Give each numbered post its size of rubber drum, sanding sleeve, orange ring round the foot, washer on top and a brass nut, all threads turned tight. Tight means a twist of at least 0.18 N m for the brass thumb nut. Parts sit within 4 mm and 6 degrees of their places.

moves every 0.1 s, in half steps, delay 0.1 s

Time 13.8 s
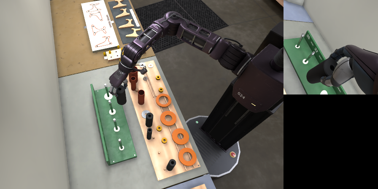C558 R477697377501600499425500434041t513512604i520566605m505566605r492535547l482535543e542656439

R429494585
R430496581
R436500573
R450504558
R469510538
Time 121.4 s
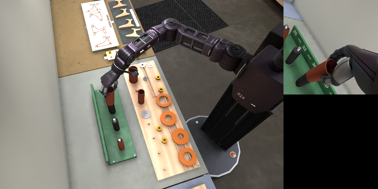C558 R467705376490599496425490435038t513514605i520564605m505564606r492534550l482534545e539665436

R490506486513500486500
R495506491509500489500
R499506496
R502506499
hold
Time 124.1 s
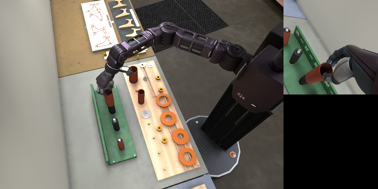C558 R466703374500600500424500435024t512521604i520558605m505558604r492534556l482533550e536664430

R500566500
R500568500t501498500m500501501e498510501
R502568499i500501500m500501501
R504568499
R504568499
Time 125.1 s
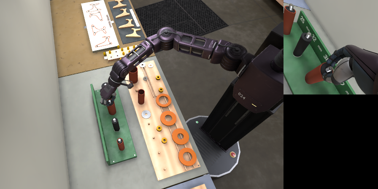C558 R466726374499600499424499435025t512522604i520559605m505560605r492534556l482533550e535670428

Rt501497501m501499501
hold
Rt501496501m501499501
R502518499t501493501i500502500m501502501
R502498499
R507478508t501492502m500503501
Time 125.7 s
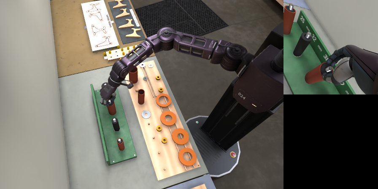C558 R465726374500600500424500435029t513518605i520560605m506560605r492534556l482533550e535670428

R515458523t500495501
R529456548t500490499i500511500m500511499
R543472575t499486499i500518500m500517499
R549488596
R551498604
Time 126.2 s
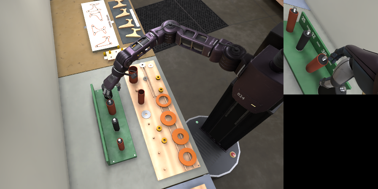C558 R473719389500600500424500435061t512503605i520576606m506576605r492534556l482533550e544667442

R553504603
R552508599
R552510599e567494560
R552512601e568498553
R549512598e563500546
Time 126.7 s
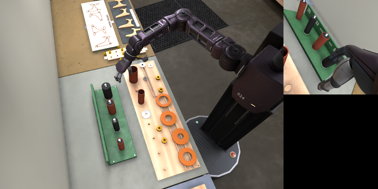C558 R486721415500600500424500435066t512500605i520578605m506579605r492534556l482533550e562665459

R545514589e558498535
R537514570e545502526
R524514547
R514510525
hold
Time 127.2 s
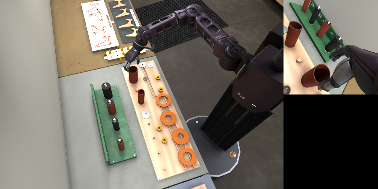C558 R494724432500600500424500435066t512500605i520578605m506579605r492534556l482533550e573665465

hold
hold
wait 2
R499500496
hold
hold
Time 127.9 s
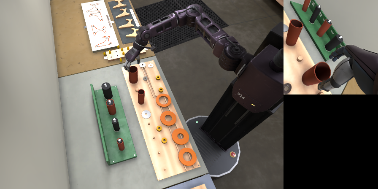C558 R494725432500600500424500435066t512500605i520578605m506579605r492534556l482533550e572665465

hold
R499512496
R499528496t500505500i500495500m500495500
R499538496
R501540498
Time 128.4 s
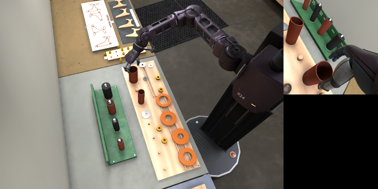C558 R493730432500600500424500435059t512503605i520575605m506575605r492534556l482533550e571666464

R501534498t500503500r500500499l500500499
R501526498t500505500i500498500m500497500r500500498l500500498
Rt500502500i500499500m500498500r499500500l500500499
R501504498t500499500m499500500r500500501l500500501
Rt500498500m500501500
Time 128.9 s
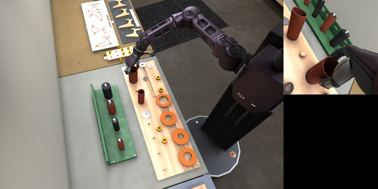C558 R494735432500600500424500435054t512506605i520573605m505573605r492534555l482533550e570667464

Rt500504500i500495500m500495500
Rm500495500
Ri500495500m500495500
Rt500503500i500499500m500499500
Rt501506500i500499500m500499500r500500498l501500498
hold
Ri500498500m500498500r500500497
Rt500505500i500497500m500497499l500500498
hold
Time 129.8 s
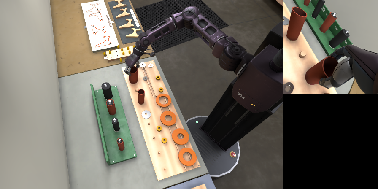C558 R493735432500600500424500435050t513508605i520570605m505570606r492534553l483533548e570667464

Rr500500498l500500498
hold
R501496498
R501478498
R499456496r499501499l500501499
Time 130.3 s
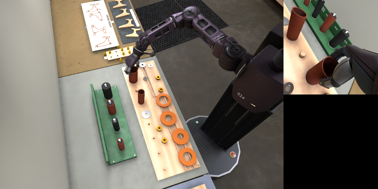C558 R493734432500600500424500435050t513508605i520570605m505570605r492534551l482533546e570666464

R484440482
R467434466
R448430451
R437426441
R433426436
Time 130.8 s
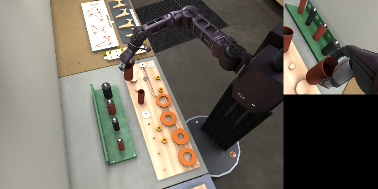C558 R484717423500600500424500435050t513508605i520570605m505570605r491535550l482534545e563664460

R433426436
R433426436
R433428434
R432438432
R435454436
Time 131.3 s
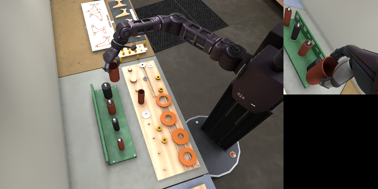C558 R466699407501600500424500435050t513508605i520570605m505570605r491535550l482534545e545664443

R448488449
R465518464
R482534482
R494534493
R502522499
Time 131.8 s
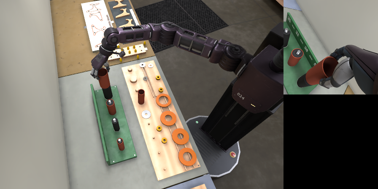C558 R457702399501600500424500435050t513508605i520570605m505570605r491535550l482534545e537665432

hold
hold
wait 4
R504498501
hold
hold
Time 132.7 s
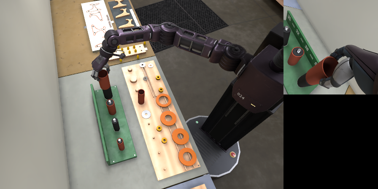C558 R457703399500600500424500435050t513508605i520570605m505570605r491535550l482534545e537665433

hold
R510498507493500504500
R515500514488500508500
R518502518486500510500
R517504514489500512500
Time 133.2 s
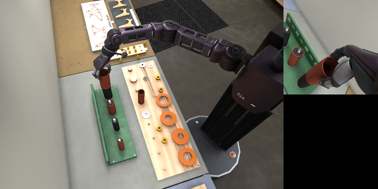C558 R459704402496600494424492435050t513508605i520570605m505570605r491535550l482534545e541666439

R510506505
R504506501
R501502496
R498500494t499505500i499497500
R493500492503500495500
